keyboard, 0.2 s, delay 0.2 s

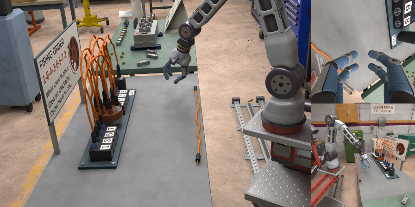R 32 658 1633, -32 92 22, -83 -38 40, 25, tips 19 -20 147, 18 20 146, -18 20 146, -18 -20 146. Base. Camera 773, -3 43 90, 100 8 0

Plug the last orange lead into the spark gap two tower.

> d28 f2 w30 k3 q10 l7
